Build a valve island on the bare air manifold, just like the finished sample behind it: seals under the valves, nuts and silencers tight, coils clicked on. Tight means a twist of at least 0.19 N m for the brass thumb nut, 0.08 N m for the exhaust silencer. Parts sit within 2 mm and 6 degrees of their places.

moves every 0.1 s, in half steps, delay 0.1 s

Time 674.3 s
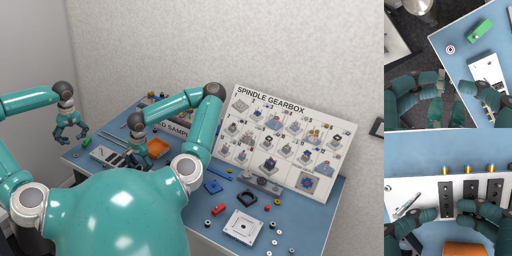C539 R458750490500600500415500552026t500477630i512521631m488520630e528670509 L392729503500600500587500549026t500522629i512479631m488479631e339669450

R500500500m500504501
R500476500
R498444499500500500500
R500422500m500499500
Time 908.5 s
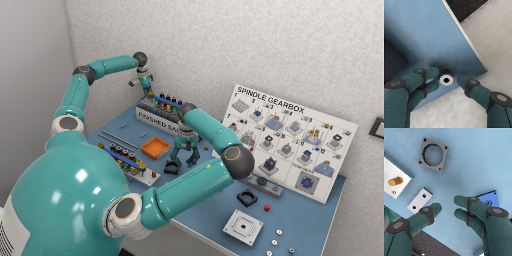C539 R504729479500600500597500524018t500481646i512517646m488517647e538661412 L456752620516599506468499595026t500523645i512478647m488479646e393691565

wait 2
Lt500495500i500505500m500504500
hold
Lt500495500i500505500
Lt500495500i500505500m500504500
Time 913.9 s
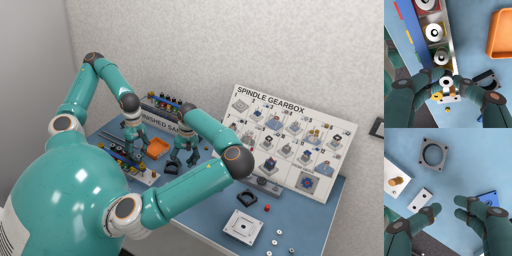C539 R504729479500600500597500524018t500481646i512517646m488517647e538661412 L459734491512598487572500569010t500514645i512487647m488486646e408671558

L500510500e523556513
L500510500500502500500e533580515
Re499500502 L500512500e538592513
L500512500e539594505
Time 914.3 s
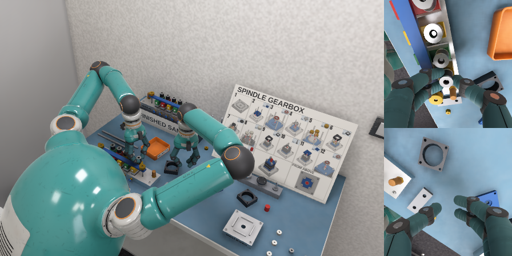C539 R504729479500600500597500524018t500481646i512517646m488517647e538661412 L459736491512598487573500569010t500514645i512487647m488486646e415687562

L500500500t500490496i500509497e500498500
Lt500489495m500508497e486462498
hold
Li500510496
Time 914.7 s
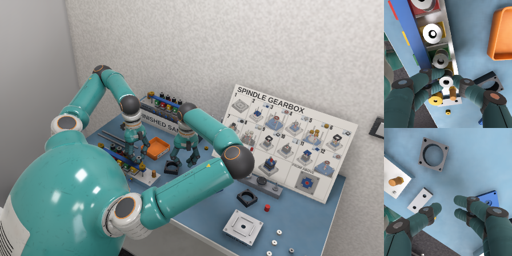C539 R504729479500600500597500524018t500481646i512517646m488517647e538661412 L459736491512598487573500569010t500514645i512487647m488487646e415687562

hold
hold
Le504510500
L500506500t500483492i500514494m500512495e517540500
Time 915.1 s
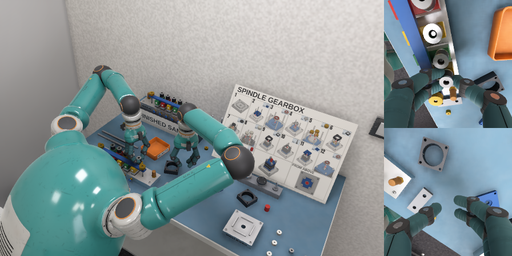C539 R504729479500600500597500524018t500481646i512517646m488517647e538661412 L459736491512598487573500569010t500514645i512487647m488487646e415687562

L500510500t500480491i500516493m500514494e532580500
L500514500t500479490i500517493m500515494e542600493
L500518500t500478489i500517492m500515493e539600488
Le526568489
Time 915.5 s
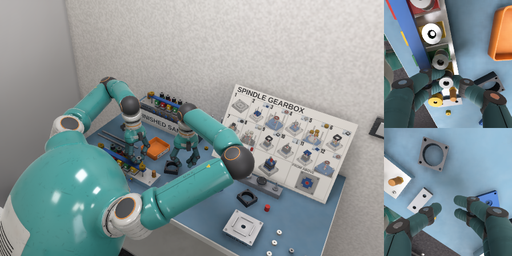C539 R504729479500600500597500524018t500481646i512517646m488517647e538661412 L459737491513598487573499569008t500513645i512487646m488487645e420701562

L500514500i500518493m500515494
hold
hold
L500508500t500474486i500521491m500518492e497496501
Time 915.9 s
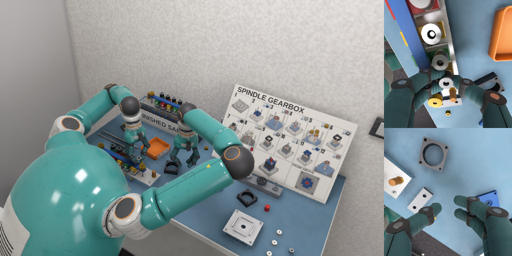C539 R504729479500600500597500524018t500481646i512517646m488517647e538661412 L459737491513598487572499569008t500513645i512487646m488487645e423709561

L500504500t500479489i500517493m500515494e495486502
L500502500t500493497i500506498m500505498
Lt500501500i500499500m500499500
Lt500502500i500498500m500498500
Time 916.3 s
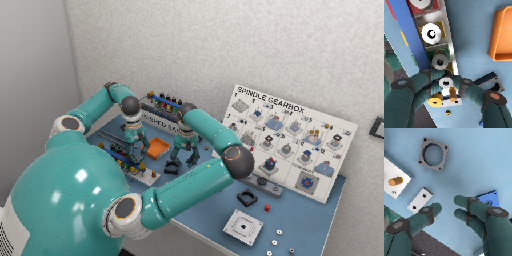C539 R504729479500600500597500524018t500481646i512517646m488517647e538661412 L459737491512598487573500569010t500514645i512486646m488486645e423706561

Lt500502500i500498500
hold
L500498500
L500474500
L500446500502500501500e502444501
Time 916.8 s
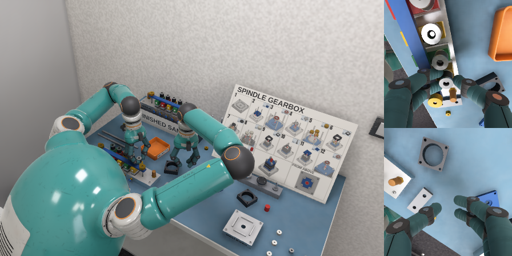C539 R504729479500600500597500524018t500481646i512517646m488517647e538661412 L459737491512598487573500569014t500516645i512484646m488485645e423706561

L500424500504500506500e507412492
L501414498509498510500t500501500e512396486
Re499502502 L501408496513500512500t500502500i500499500m500499500e514386476
L501406496514500514500m500498501e506384468
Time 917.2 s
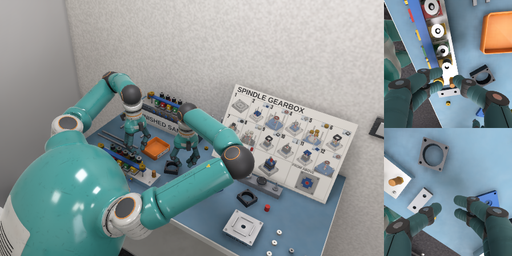C539 R504729479500600500597500524018t500481646i512517646m488517647e538661412 L459720491508599492572500569015t500516645i512484646m488485645e425684558

L501418498513500512500e497400469
L500442500508500507500e494434476
L500470500505500504500i500499501e496466488
hold
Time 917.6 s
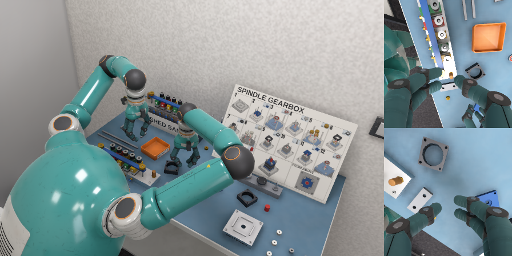C539 R504729479500600500597500524018t500481646i512517646m488517647e538661412 L459705491501600499572500569017t500518645i512483646m488483646e425669553

L500500500500500500500
Lt500501501
L500500500
hold
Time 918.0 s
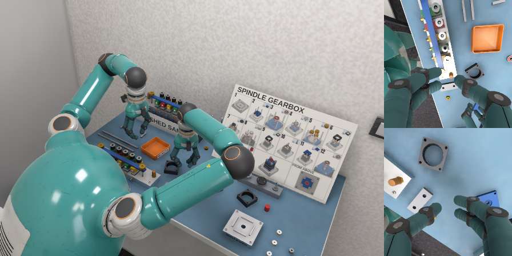C539 R504729479500600500597500524018t500481646i512517646m488517647e538661412 L459704491500600500572500569019t500519645i512482647m488483646e425668552

hold
hold
hold
hold
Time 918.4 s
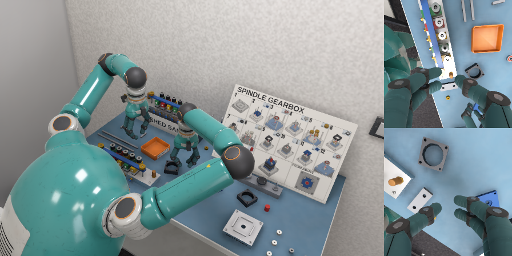C539 R504729479500600500597500524018t500481646i512517646m488517647e538661412 L459704491500600500572500569019t500519646i512482647m488483646e425668552

hold
hold
hold
hold
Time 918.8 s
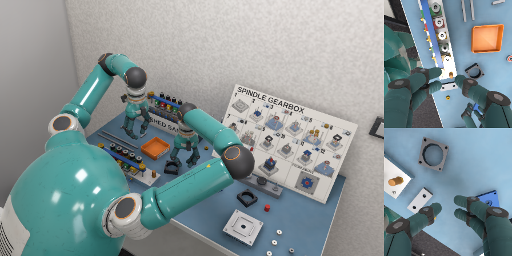C539 R504729479500600500597500524018t500481646i512517646m488517647e538661412 L459704491500600500572500569019t500519646i512482647m488483646e425668552

done
